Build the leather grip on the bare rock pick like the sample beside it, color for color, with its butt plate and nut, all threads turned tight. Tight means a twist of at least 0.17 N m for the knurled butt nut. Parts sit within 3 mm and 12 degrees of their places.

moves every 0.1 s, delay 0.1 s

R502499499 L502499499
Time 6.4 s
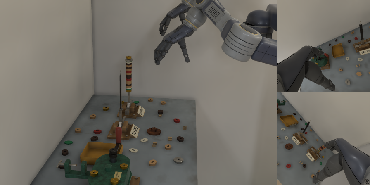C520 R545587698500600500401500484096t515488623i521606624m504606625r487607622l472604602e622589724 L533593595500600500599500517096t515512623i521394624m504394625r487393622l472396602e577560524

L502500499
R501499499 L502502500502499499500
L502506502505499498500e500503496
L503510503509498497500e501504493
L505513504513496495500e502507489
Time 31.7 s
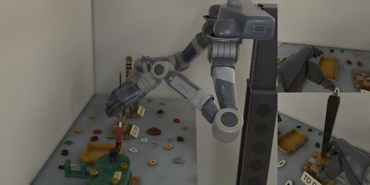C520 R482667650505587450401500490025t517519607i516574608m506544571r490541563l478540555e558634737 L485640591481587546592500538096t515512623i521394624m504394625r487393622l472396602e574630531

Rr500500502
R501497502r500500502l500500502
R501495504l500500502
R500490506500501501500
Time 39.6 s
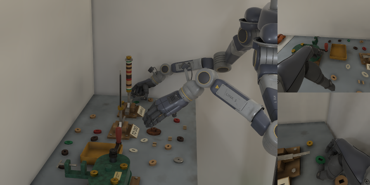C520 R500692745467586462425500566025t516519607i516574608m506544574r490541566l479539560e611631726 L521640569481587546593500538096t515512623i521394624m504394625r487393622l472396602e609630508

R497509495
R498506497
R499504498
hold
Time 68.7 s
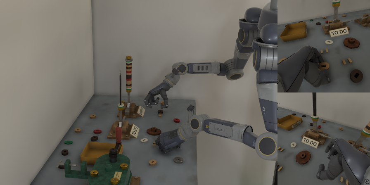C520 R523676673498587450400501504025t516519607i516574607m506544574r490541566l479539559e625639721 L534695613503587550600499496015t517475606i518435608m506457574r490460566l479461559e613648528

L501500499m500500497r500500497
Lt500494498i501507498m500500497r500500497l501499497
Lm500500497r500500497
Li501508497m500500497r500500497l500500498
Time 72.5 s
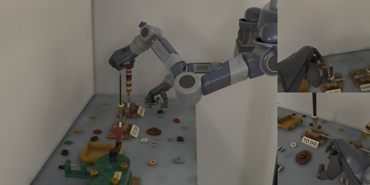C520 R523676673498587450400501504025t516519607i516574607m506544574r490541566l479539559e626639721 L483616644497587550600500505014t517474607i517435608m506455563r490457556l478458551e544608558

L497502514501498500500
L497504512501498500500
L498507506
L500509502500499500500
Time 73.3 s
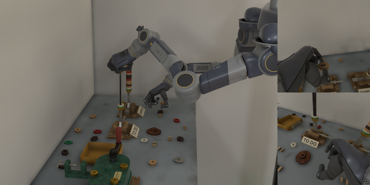C520 R523676673498587450400501504025t516519607i516574607m506544574r490541566l479539559e626639721 L481623651496586550600500508014t517474607i517435608m506455563r490457556l478458551e545610563

L501517499e503507497
L501523498e504509496
L500529499
L501533499
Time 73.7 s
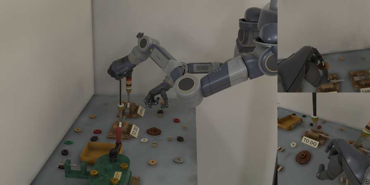C520 R524676673498587450400501504025t516519607i516574607m506544574r490541566l479539559e626639721 L481630651496586550600500508014t517474607i517435608m506455563r490457556l478458551e546613562

L501535499
L501535499
L501534499e507513499
L501533499
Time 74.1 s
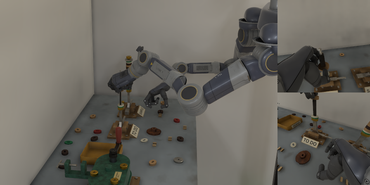C520 R523676673498587450400501504025t516519607i516574607m506544574r490541566l479539559e626639721 L481646651496586550600500508014t517474607i517435608m506455563r490457556l478458551e550621561

L501528499
L501523499
L501514500
L501507499
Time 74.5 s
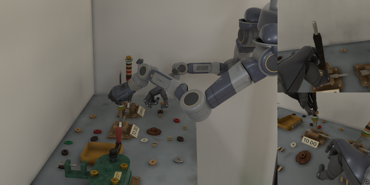C520 R523676673498587450400501504025t516519607i516574607m506544574r490541566l479539559e626639721 L481659651496587550600500508014t517474607i517435608m506455563r490457556l478458551e553627561

hold
hold
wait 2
Lt500497499i501504499
Lt499500500i500501500
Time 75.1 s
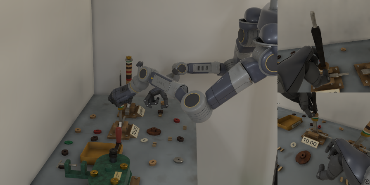C520 R523676673498587450400501504025t516519607i516574607m506544574r490541566l479539559e625639721 L481660651496586550600500508014t518474607i517435608m506455563r490457556l478458551e554627561

Lt500502500i500498500
Lt499503500i499497500
Lt499505501i499496500
Lt499507500i499492499m500501503r500501502l500501501
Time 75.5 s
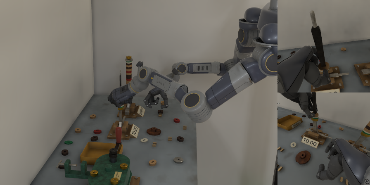C520 R523676673498587450400501504025t516519607i516574607m506544574r490541566l479539559e625639721 L481661651496587550600500509018t517476607i517432608m506455563r490457556l478458551e554627561

Lt499504499m500501506r501504503l501503503
Lm500500506r500501505l500501504
Li500499500m500500506r500501504l500501503
Lm500501505r500499505l500499504
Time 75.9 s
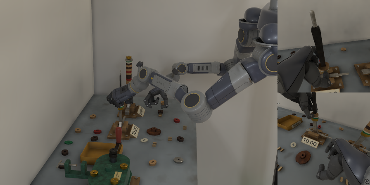C520 R523676673498587450400501504025t516519607i516574607m506544574r490541566l479539559e626639721 L481660651496586550600500508026t516481606i516425607m506455569r490459560l478460554e554627561

L501498499m500501504l501501504
L501496497r500499503l501501504
L502493494r500500502
L503488491m500500501
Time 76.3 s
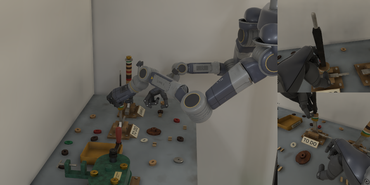C520 R523676673498587450400501504025t516519607i516574607m506544574r490541566l479539559e626639721 L481660650496586550600500508025t516481606i516425607m506457573r490459564l479461559e554627561

L507483486500498500500r500501501
L513478481500495500500r500501501e502499485
L522477478500493500500e505502482
L531479477500492500500e509508483
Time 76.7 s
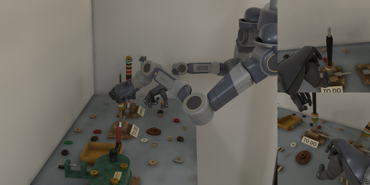C520 R523676673498587450400501504025t516519607i516574607m506544574r490541566l479539559e626639721 L487650642492586550599500515025t516481606i516425607m506457574r490460566l479461560e555627554

L540487480500491500500e514514487
L546496484500490500500e517517491
L550504488499491499500e520520495
L553510491499492499500e522522498
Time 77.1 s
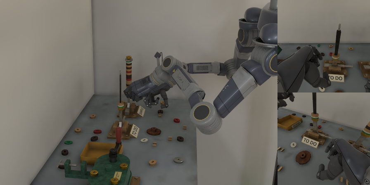C520 R524676673498587450400501504025t516519607i516574607m506544574r490541566l479539559e626639721 L502647635486586549596501527025t516481606i516425607m506457574r490460566l479461560e560633550

L554513492500492499500e524522500
L554513492500491500500e525521501
L553514492500492500500e527520503
L550517493499493499500e528519503
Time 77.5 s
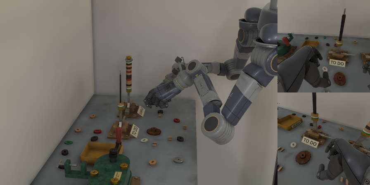C520 R523676673498587450400501504025t516519607i516574607m506544574r490541566l479539559e625639721 L528653631479586546591500541025t516481606i516425607m506457574r490460566l479461560e574644549

L544524494499493499500e530517500
L537532495500494500500e531514495
L529540496500496500500e527510491
L522547497499497499500e518505488
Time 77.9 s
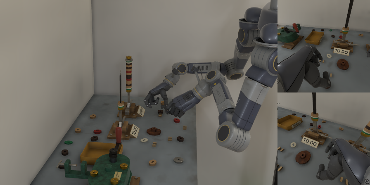C520 R524676673498587450400501504025t516519607i516574607m506544574r490541566l479539559e625639721 L543664629475586544588500548025t516481606i516425607m506457574r490460566l479461560e584650548

L517547498500497499500e509500489
L514543498500498500500
L511533498500498500500
L508521499
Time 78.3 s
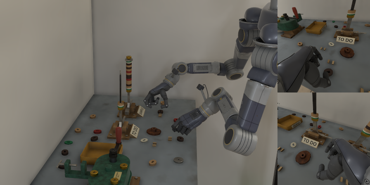C520 R523676673498587450400501504025t516519607i516574607m506544574r490541566l479539559e625639721 L550685628473586543585500552025t516481606i516425607m506457574r490460566l479461560e590650543

L505511499
hold
hold
hold
L500502501
